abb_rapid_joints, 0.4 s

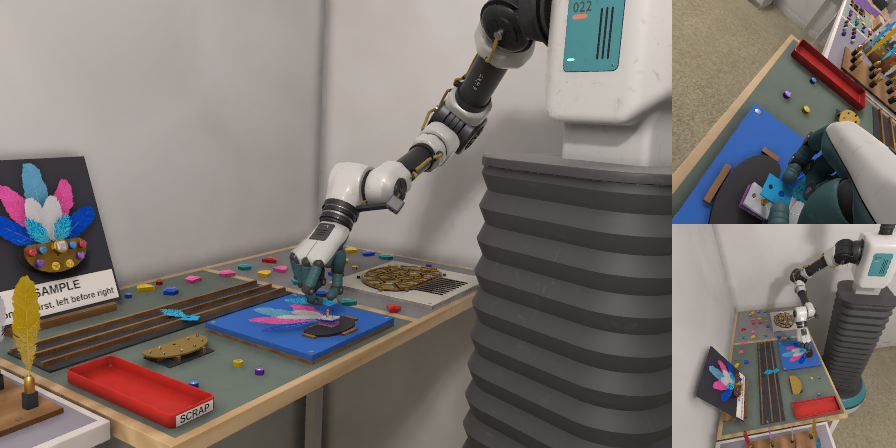R joints -40 48 122 35 -37 5, 272 -330 55, -1 3 -100, 94 35 0, 9, tips 18 30 106, 18 63 108, 7 45 63, -10 43 55, -22 42 51. Torso joints 452. Base. Camera 883 578 391, -56 -81 -18, -82 56 4
MoveAbsJ [-40.3,48.4,122.0,35.1,-36.6,5.1], vmax, fine, tool0;
g_MoveTo 8.5;
Set_thumb [18.2,30.2,106.5];
Set_index [17.7,62.7,108.5];
Set_middle [6.5,44.8,63.0];
Set_ring [-10.1,43.3,55.5];
Set_little [-22.1,41.9,51.1];
Set_torso [452.1];
Set_base [0.0,0.0,0.0];

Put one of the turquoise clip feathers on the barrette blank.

MoveAbsJ [-40.6,47.6,121.8,35.7,-36.9,3.5], vmax, fine, tool0;
g_MoveTo 0.0;
Set_thumb [17.2,34.3,104.4];
Set_index [19.1,55.3,105.1];
Set_middle [6.5,44.8,62.2];
Set_ring [-10.2,43.6,55.2];
Set_little [-21.7,41.9,51.2];
Set_base [0.0,0.1,0.0];
